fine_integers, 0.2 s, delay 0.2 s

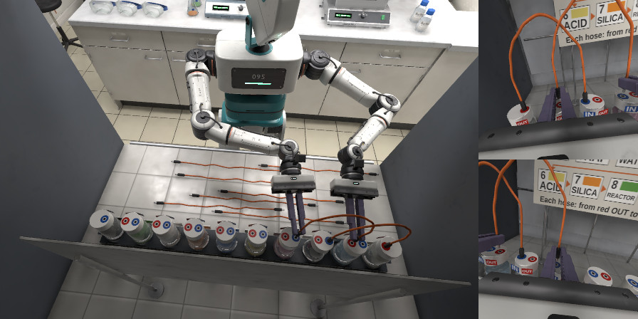R 703 107 195, 98 5 -17, 6 -100 1, 11. L 716 275 194, 98 -8 -18, -9 -100 0, 11. Base. Camera 930 -69 907, -55 0 -83, -1 100 1
70253,10686,19510,-23823,-717,-19976,1142,71606,27479,19372,23653,-1019,19799,1142,0,0,0

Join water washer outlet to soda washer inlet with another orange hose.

70251,10688,17620,-23819,-725,-19981,28,71657,27523,17499,23644,-1017,19800,39,-3,-2,-2
